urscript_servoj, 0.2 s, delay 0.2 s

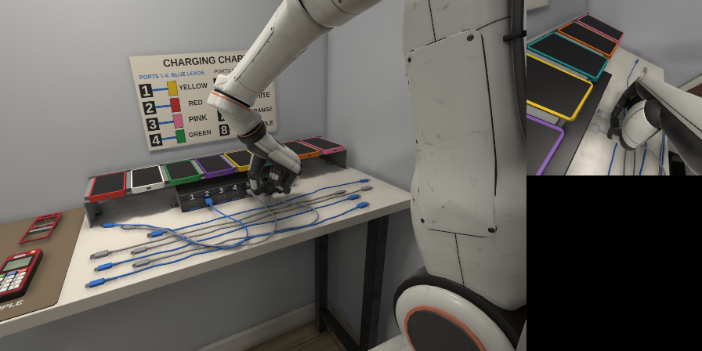R joints -11 7 111 -54 74 104, 585 -1 17, 22 15 -96, -4 -99 -17, 0, tips 22 58 155, 26 75 158, 9 64 88, -14 61 78, -32 59 71. Torso joints 310. Base. Camera -71 268 343, 87 -34 -36, -39 -92 -7
servoj([-0.2005, 0.1217, 1.9422, -0.9442, 1.2869, 1.8196])
rq_move(255)
set_thumb([0.022, 0.058, 0.155])
set_index([0.026, 0.075, 0.158])
set_middle([0.009, 0.064, 0.088])
set_ring([-0.014, 0.061, 0.078])
set_little([-0.032, 0.059, 0.071])
set_torso([0.310])
set_base([0.000, 0.000, 0.0000])

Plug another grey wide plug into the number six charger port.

servoj([-0.2179, 0.1458, 1.9210, -0.9879, 1.3099, 1.8308])
set_thumb([0.025, 0.068, 0.150])
set_index([0.028, 0.065, 0.152])
set_middle([0.009, 0.064, 0.089])
set_ring([-0.014, 0.061, 0.079])
set_little([-0.031, 0.059, 0.072])
set_base([0.000, 0.000, 0.0002])
